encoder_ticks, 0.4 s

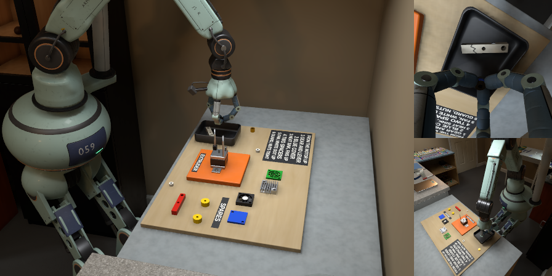R joints -38 31 109 -10 34 -63, 347 295 65, 0 -1 -100, -34 94 -1, 8, tips 0 -16 132, 8 6 133, -8 5 133. Torso joints 251. Base. Camera 1110 -698 717, -56 67 -49, 78 63 -3
1612,2401,3286,1929,2433,1331,8,0,-16,132,8,6,133,-8,5,133,251,0,0,2048

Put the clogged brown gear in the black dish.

1609,2412,3286,1925,2422,1326,9,0,3,117,-15,-9,107,17,-8,106,251,0,0,2048
